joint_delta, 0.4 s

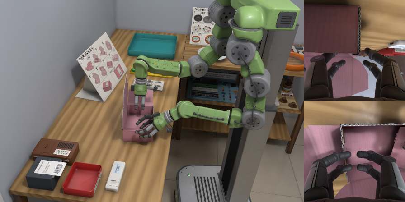R joints -11 -9 41 71 149 122 62, 480 -69 63, 4 20 -98, 2 98 20, 11, tips 18 -14 131, 18 13 131, -18 13 131, -18 -13 132. L joints -18 -33 14 108 145 42 109, 472 131 77, 84 -3 -54, 3 100 -1, 55, tips 18 32 147, 18 -39 148, -18 -32 147, -18 32 147. Torso joints 758. Base. Camera 453 1321 1070, -2 -82 -57, -100 1 3

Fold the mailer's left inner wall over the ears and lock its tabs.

R504504490493512491501501t500499501i500500500m500500500r500491504 L501504499495496503499495t500500500i500505500m500499500r500500500 B500500500
